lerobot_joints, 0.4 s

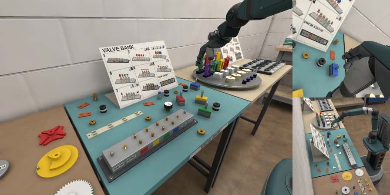R joints 33 0 106 37 1, 490 -263 172, 1 1 -100, 83 -56 0, 91, tips 15 -12 123, 19 105 124, 4 83 122. Torso joints 472. Base. Camera 237 397 360, 62 -63 -47, -72 -69 -2
{"j1.pos": 33.2, "j2.pos": 0.4, "j3.pos": 106.1, "j4.pos": 36.6, "j5.pos": 0.9, "grip.pos": 95, "thumb_x.pos": 15.1, "thumb_y.pos": -12.0, "thumb_z.pos": 123.1, "index_x.pos": 19.2, "index_y.pos": 105.5, "index_z.pos": 124.2, "middle_x.pos": 3.8, "middle_y.pos": 82.6, "middle_z.pos": 122.2, "t1.pos": 472.0, "forward.pos": 0.0, "left.pos": 0.0, "turn_left.pos": 0.0}

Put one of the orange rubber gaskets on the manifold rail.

{"j1.pos": 33.2, "j2.pos": 0.4, "j3.pos": 106.1, "j4.pos": 36.6, "j5.pos": 0.9, "grip.pos": 74, "thumb_x.pos": 15.0, "thumb_y.pos": -12.0, "thumb_z.pos": 123.1, "index_x.pos": 15.7, "index_y.pos": 105.6, "index_z.pos": 124.2, "middle_x.pos": 6.5, "middle_y.pos": 43.2, "middle_z.pos": 78.2, "t1.pos": 472.0, "forward.pos": 0.0, "left.pos": 0.0, "turn_left.pos": 0.0}
